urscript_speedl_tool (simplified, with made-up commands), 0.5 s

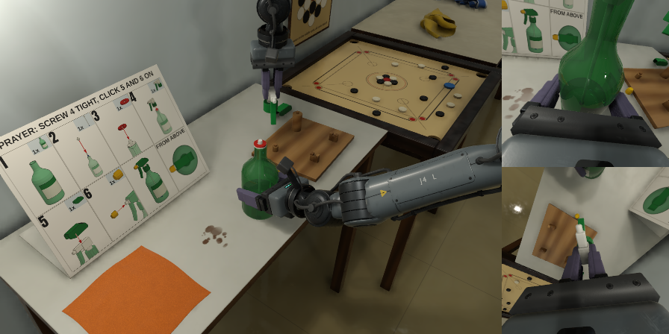R 50 491 897, 0 100 0, -99 0 -12, 16. L 17 636 721, -62 34 70, 75 0 66, 82. Base. Camera 705, 0 63 78, 100 0 0

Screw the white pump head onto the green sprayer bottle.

right: speedl(in_tool([0.174, 0.110, -0.077, 0.00, 0.01, -0.88]), a=5)
right: rq_move(224)
left: speedl(in_tool([0.000, 0.000, 0.000, 0.00, 0.00, 0.00]), a=5)
left: rq_move(44)
set_base([0.000, 0.000, 0.000])
